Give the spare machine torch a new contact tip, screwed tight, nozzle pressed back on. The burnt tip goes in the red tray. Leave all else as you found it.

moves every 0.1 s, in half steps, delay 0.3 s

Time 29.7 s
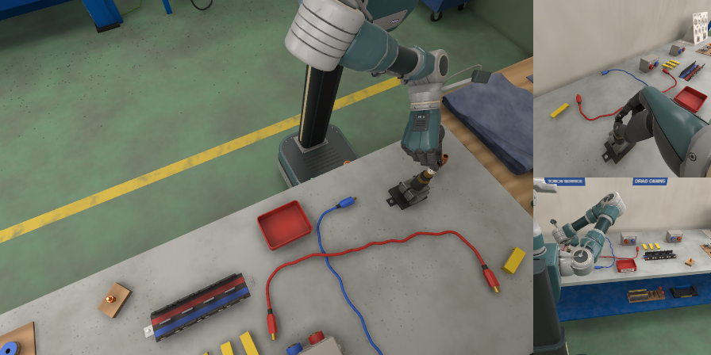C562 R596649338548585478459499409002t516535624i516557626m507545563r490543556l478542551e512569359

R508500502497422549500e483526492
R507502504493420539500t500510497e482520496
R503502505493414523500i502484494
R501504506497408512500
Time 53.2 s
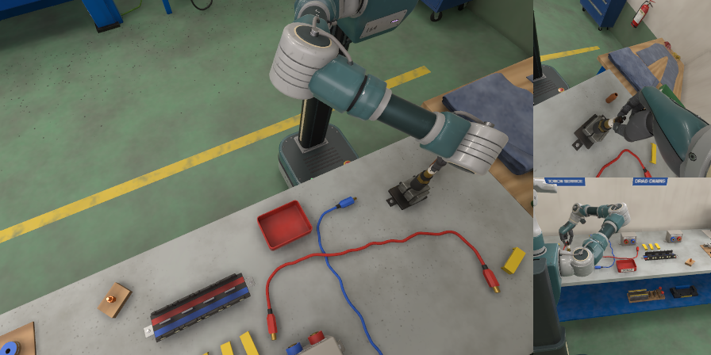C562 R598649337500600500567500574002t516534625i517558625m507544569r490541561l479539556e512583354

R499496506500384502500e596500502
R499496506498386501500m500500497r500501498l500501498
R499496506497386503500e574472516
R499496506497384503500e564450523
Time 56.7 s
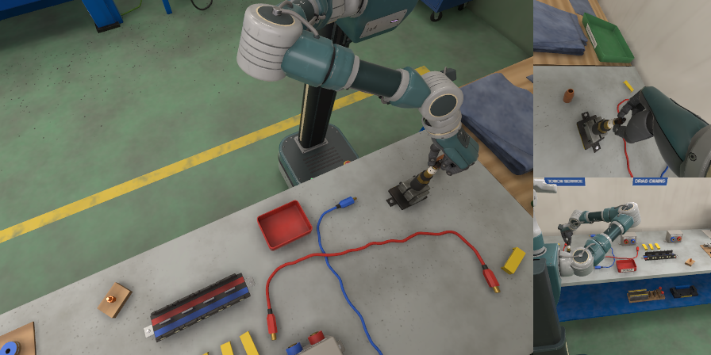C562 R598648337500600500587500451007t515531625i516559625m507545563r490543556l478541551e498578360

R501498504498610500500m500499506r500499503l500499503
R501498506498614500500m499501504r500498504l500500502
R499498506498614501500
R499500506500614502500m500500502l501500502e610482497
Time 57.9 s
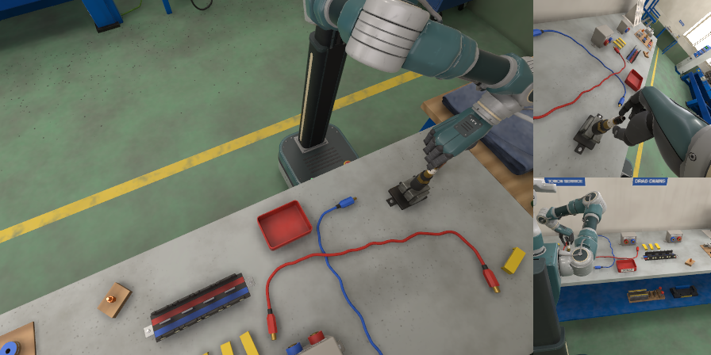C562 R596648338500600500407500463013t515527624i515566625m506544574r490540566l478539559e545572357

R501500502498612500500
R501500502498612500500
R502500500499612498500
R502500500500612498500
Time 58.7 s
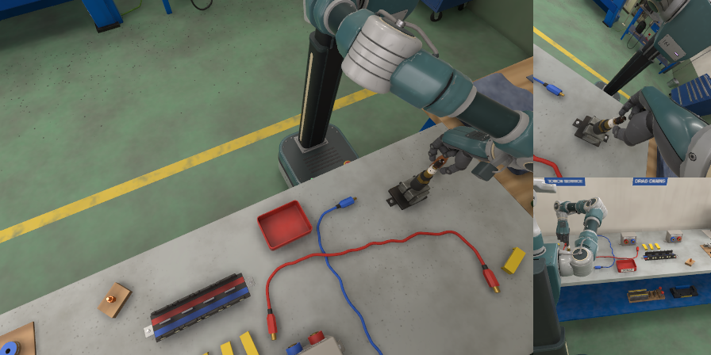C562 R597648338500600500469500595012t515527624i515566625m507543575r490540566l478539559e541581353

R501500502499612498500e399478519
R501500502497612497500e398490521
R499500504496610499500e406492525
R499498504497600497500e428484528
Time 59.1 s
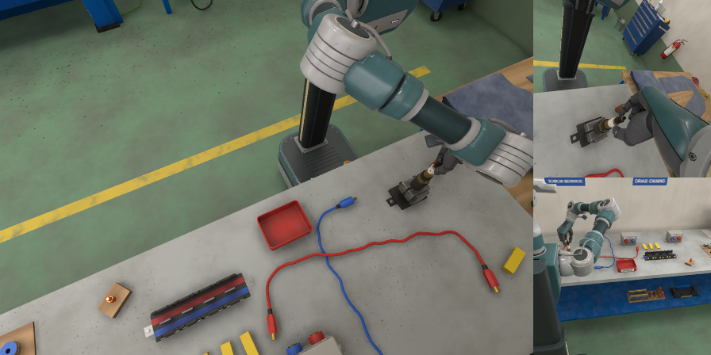C562 R598648337499600501549500587012t515527624i515566625m507543575r490540566l478539559e523578354

R501498504497584497500e457472527
R503498505499560498500
R503498505499530498500
hold
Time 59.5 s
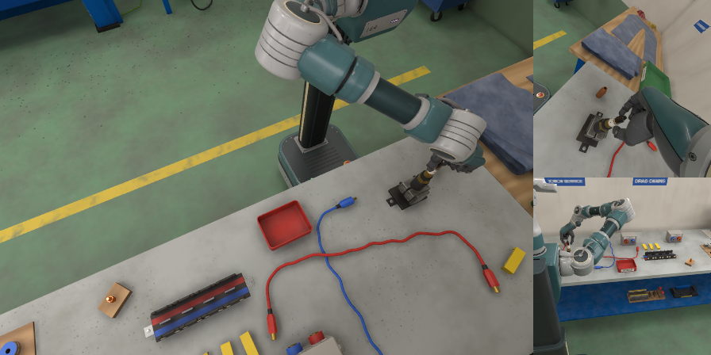C562 R597649337499600501596500528012t515527624i515566625m507543575r490540566l478539559e505575359

R500498502
hold
hold
Rt500502500i500499500
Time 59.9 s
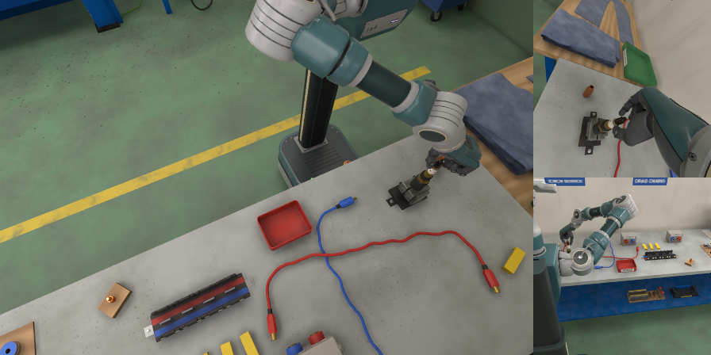C562 R598648337501600500600499500012t515527624i515566625m507543575r490540566l478539559e503569362

R501500502t500505500i500496500
R502500500500498502500
Rt500504500i500496500
Rt500504500i500496500
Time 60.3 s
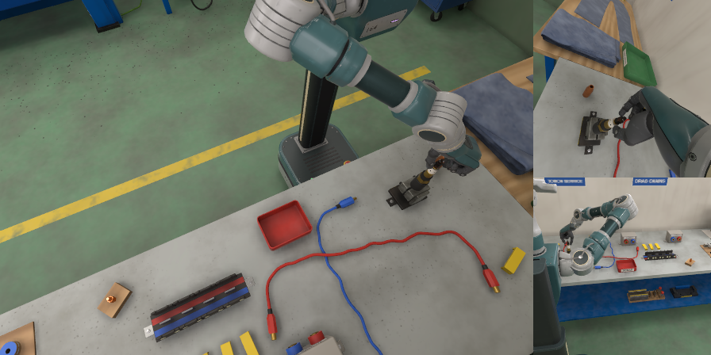C562 R598648337501600500600499501011t515528624i515565625m507543575r490540566l478539559e503569362

Rt500499500i500496500
R501498502500498500500t500499500i500496500
R501498502500494500500i500495500
R501500502500472500500
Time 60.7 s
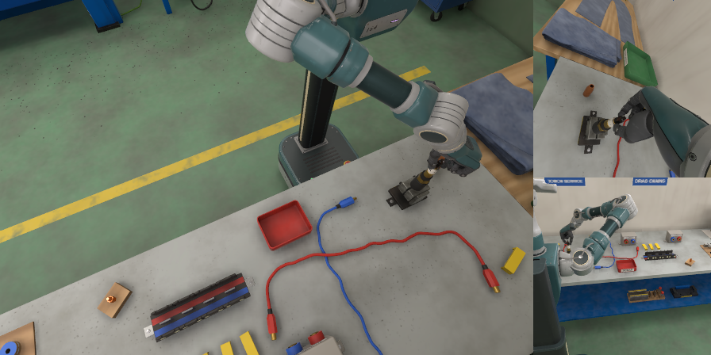C562 R598648337500600500600500502005t515532625i516560625m507543575r490540566l478539559e503570362

R501500502500444500500t500504499i500497499
R500500502502418500500t501509498i501493497m500500498r500500498l501500499
R499500504502400500500t501513496i502489495m500500497r500500497l501500497
R501500506500390500500t501512497i502487495m500500497
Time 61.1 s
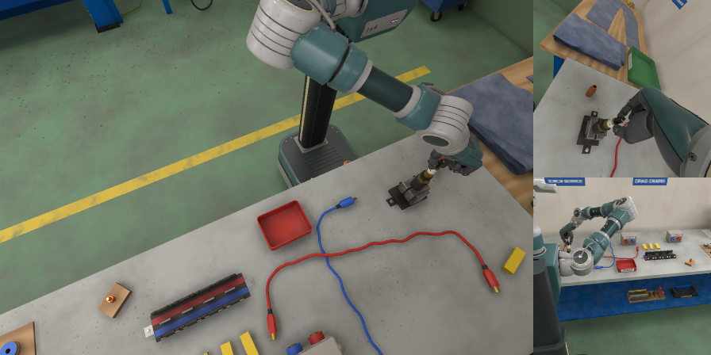C562 R598648337500600500599500515005t515531625i516557626m506543575r490540566l478539559e503572360

R501498506500386500500t501511496i503485494m500500497r500500497
R499498506501386502500t501508498i502487496m500500497r500500497l501501498
R497498505501386502500t501506498i502489496m500500497l501501498
R495496505500386502500t501502500i501493498m500500497r500500497l500500498e599504497
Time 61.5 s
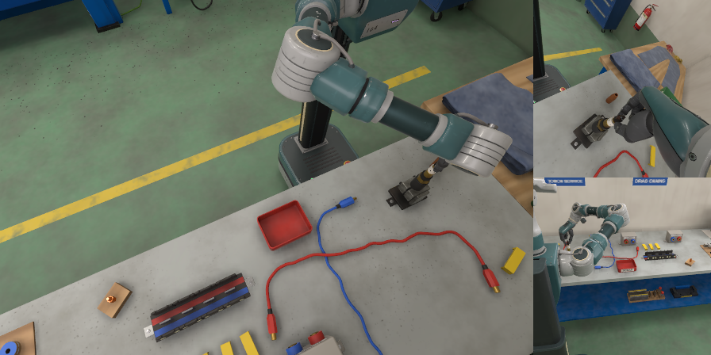C562 R598648337501600500564500577000t515536624i516558625m507543572r490540563l479540556e512584354

R495498505500386502500i501492497m500500497l500500498
R495496505500386502500t502503499m500500497r500501498e583492507
R495498503500388502500t502506498i501490497m500500497r500501498l500501498e572466517
R495496503499388504500t503508498i502490497m500500497e560448524
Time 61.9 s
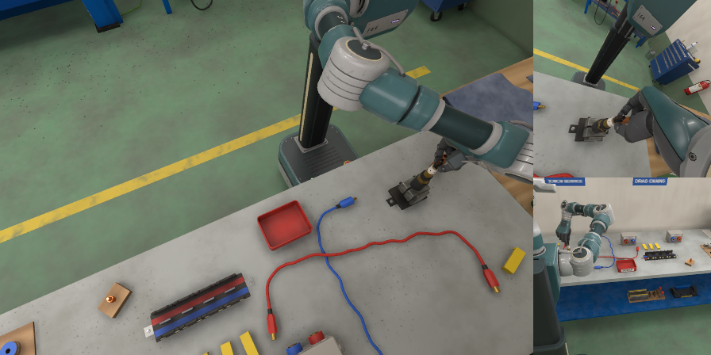C562 R598648338501600500487500599001t514535624i516559626m507544568r490540560l479540554e533588351

R493496503499386504500t503509497i502488496m500501498r500501498
R496496501500386502500t503510496i502487495m500501498l500501499
R496496499498388501500t503513496i502487495
R496496499498388500500t503512496r499501499
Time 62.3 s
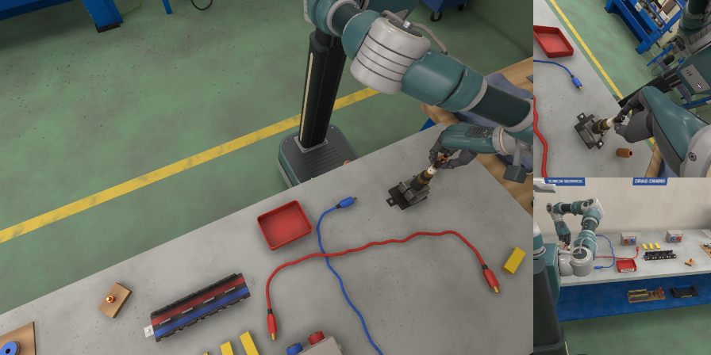C562 R597648339500600501419500558001t514535624i516557625m507544564r490541558l478541552e547582354

R499496498498386500500
R500496498500386500500r499501499
R502496499500386500500
R502496499500388500500e431474504
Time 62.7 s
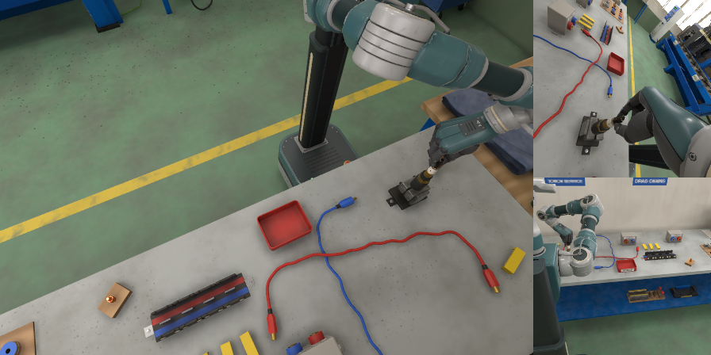C562 R597648339500600501402500481001t514535624i516556625m507545563r490542557l478542551e547576355

R504496499498388500500
R506496499499386498500
R506496499500386498500
R506496499500386498500t505512496r500501500
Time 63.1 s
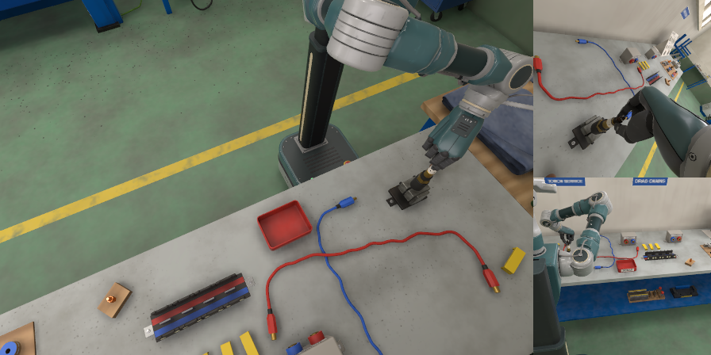C562 R596648338499600501447500415001t514535624i516556625m507545563r489542556l478542551e535572356

R508496502500388500500e390520515
R507496504500394500500e405520519
R507496504500402498500
R505498503502412499500
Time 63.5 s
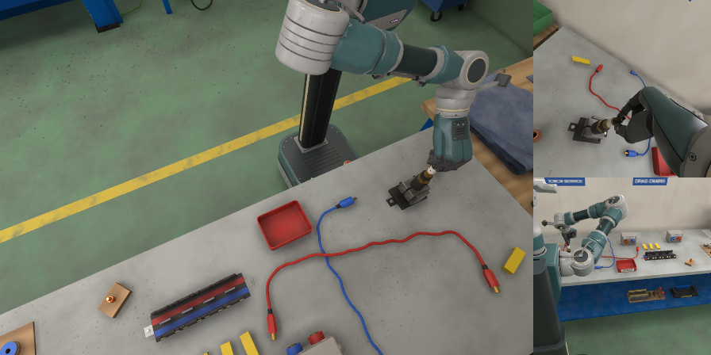C562 R596648337499600500526500403001t514534624i516556625m507545563r490543556l478542551e515573357

R505498505502424499500
R505500505500446498500
hold
R503498507500494500500t505514496i502490496
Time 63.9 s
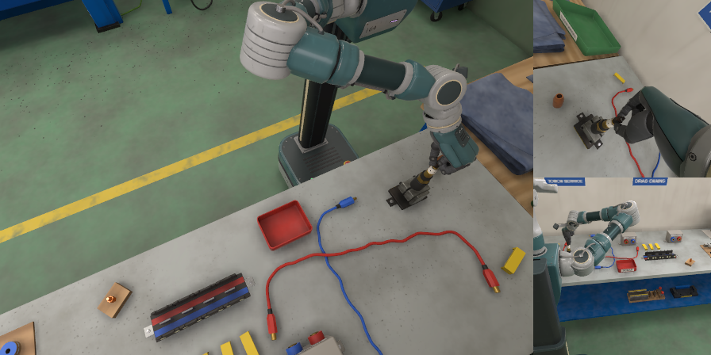C562 R597648337500600500581500441001t514534624i516556625m507545563r490543556l478542551e499577360

hold
hold
R503494507t505512496i501492497
R502486509t504514496i501491497
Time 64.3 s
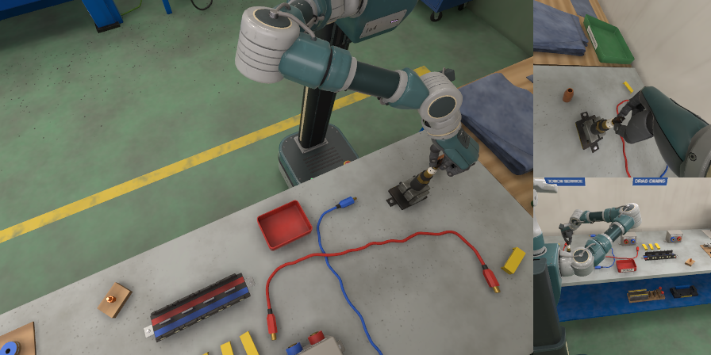C562 R597648337500600499590499456001t515534624i516555625m507545563r490543556l478542551e497579360

R501474506i501491497
R497464503t498505498e494484509
R476468496502504500500t499507498i502490497
R445480489500510500500t498498502i500500502m499499511r500497510l501497508
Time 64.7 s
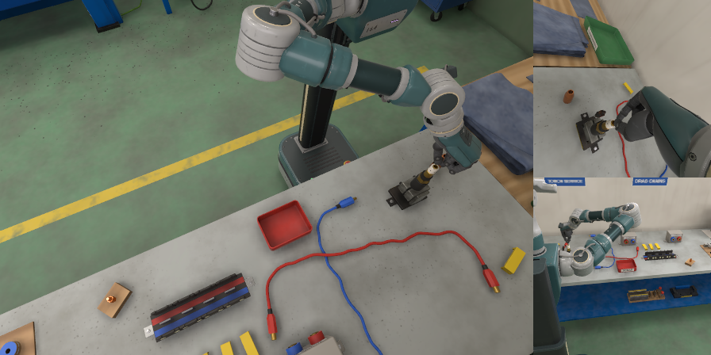C562 R598645337501600499590499456000t518541622i517552624m507545563r490543556l478542551e497579361

R416492480500518500500t498499502
R400500478500526502500t499501501i500499500
R404506479500532502500t499504500m500500503e428528543
R443504489500522500500t500503499i501495499e461514528
